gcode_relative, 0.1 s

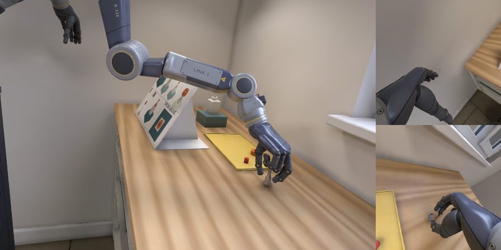R 252 -657 878, 0 0 -100, -15 -99 0, 28, tips 15 26 124, 24 69 125, 6 68 125, -10 40 66, -21 39 59. L 387 199 1131, 0 0 -100, -91 -42 0, 96, tips 15 12 123, 21 -106 124, 4 -106 125, -13 -107 122, -28 -104 102. Base. Camera -421 -699 1184, 88 38 -30, 43 -90 12

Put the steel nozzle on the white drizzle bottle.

T1 G91 G1 X0.6 Y0.1 Z-4.7 A0.0 B0.0 C0.0 S25.6
T1 M100 (thumb) 0.0 -7.1 1.3
T1 M100 (index) 0.0 2.8 2.0
T1 M100 (middle) 0.0 1.0 1.2
T1 M100 (ring) 0.0 0.0 2.9
T1 M100 (little) 0.1 -1.0 1.2
